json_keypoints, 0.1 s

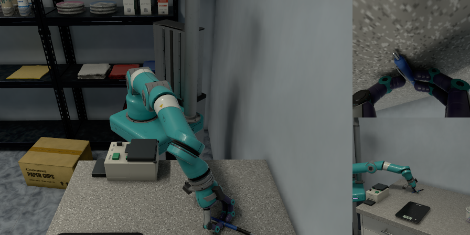R 286 602 4, -12 49 -86, -99 -9 9, 10, tips 0 -15 109, 10 9 108, -10 10 109. Camera 703 853 612, -60 -61 -52, -71 71 -1
{"arm": {"points": [300.0, 542.9, 107.5, 300.4, 602.9, 2.5, 270.9, 600.3, 5.1], "thumb": [0.0, -14.6, 108.7], "index": [9.7, 9.2, 108.0], "middle": [-9.7, 9.9, 109.2]}}

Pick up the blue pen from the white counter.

{"arm": {"points": [303.1, 539.8, 106.4, 302.0, 599.7, 1.4, 273.5, 596.6, 3.9], "thumb": [0.0, -15.4, 108.5], "index": [9.7, 6.1, 109.2], "middle": [-9.7, 10.0, 108.6]}}
